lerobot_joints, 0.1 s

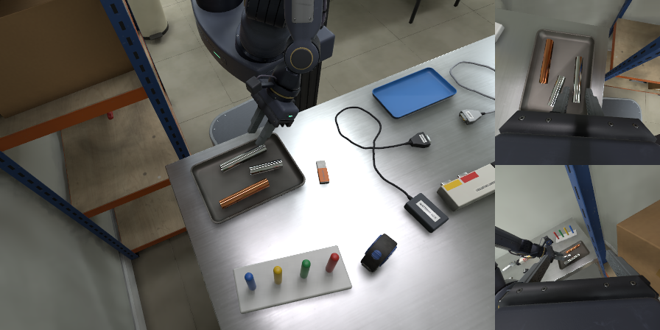R joints -31 4 8 127 75 23 95, 320 103 347, 25 88 -40, 88 -38 -28, 110. L joints 44 2 -29 140 68 28 41, 235 414 85, 52 -2 -86, -2 -100 0, 31. Torso joints 504. Camera 433 845 716, -18 -50 -85, -87 48 -9
{"right_j1.pos": -30.9, "right_j2.pos": 4.1, "right_j3.pos": 7.9, "right_j4.pos": 126.7, "right_j5.pos": 74.7, "right_j6.pos": 23.0, "right_j7.pos": 94.5, "right_grip.pos": 100, "left_j1.pos": 44.3, "left_j2.pos": 1.8, "left_j3.pos": -29.1, "left_j4.pos": 139.9, "left_j5.pos": 67.9, "left_j6.pos": 27.5, "left_j7.pos": 40.7, "left_grip.pos": 28, "t1.pos": 504.4}

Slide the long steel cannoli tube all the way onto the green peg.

{"right_j1.pos": -30.9, "right_j2.pos": 4.1, "right_j3.pos": 7.9, "right_j4.pos": 126.7, "right_j5.pos": 74.7, "right_j6.pos": 23.0, "right_j7.pos": 94.5, "right_grip.pos": 100, "left_j1.pos": 44.8, "left_j2.pos": 7.5, "left_j3.pos": -28.2, "left_j4.pos": 139.5, "left_j5.pos": 79.3, "left_j6.pos": 27.9, "left_j7.pos": 30.2, "left_grip.pos": 28, "t1.pos": 504.3}
